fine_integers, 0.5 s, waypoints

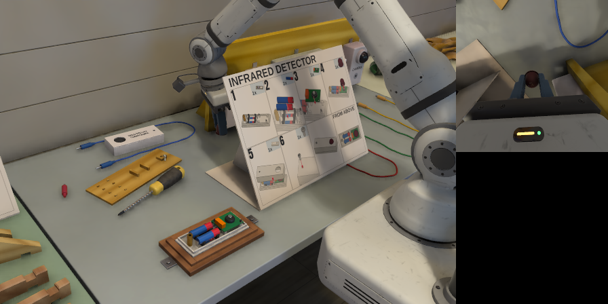R 612 43 63, -7 -19 -98, 93 -38 0, 27. Base. Camera -181 774 631, 62 -60 -51, -66 -74 6
61189,4303,6340,25038,16837,-2523,2712,0,0,0

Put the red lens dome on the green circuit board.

58134,6794,24240,23596,18523,-2430,2135,-4,0,0
